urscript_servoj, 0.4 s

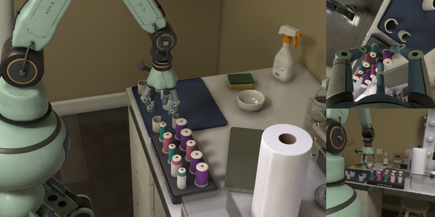R joints 1 18 124 -1 30 -5, 374 -12 141, -1 -1 -100, 100 8 -1, 52, tips 0 -34 147, 29 17 147, -29 17 147. Torso joints 271. Base. Camera 88 -1325 1101, 17 79 -58, 98 -22 0
servoj([0.0236, 0.3166, 2.1722, -0.0168, 0.5162, -0.0904])
rq_move(162)
set_thumb([0.000, -0.034, 0.147])
set_index([0.029, 0.017, 0.147])
set_middle([-0.029, 0.017, 0.147])
set_torso([0.271])
set_base([0.000, 0.000, 0.0000])

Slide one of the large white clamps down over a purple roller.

servoj([-0.1191, 0.4484, 2.1719, -0.0441, 0.3849, 0.0579])
rq_move(161)
set_middle([-0.029, 0.017, 0.146])
set_base([0.000, 0.000, 0.0001])
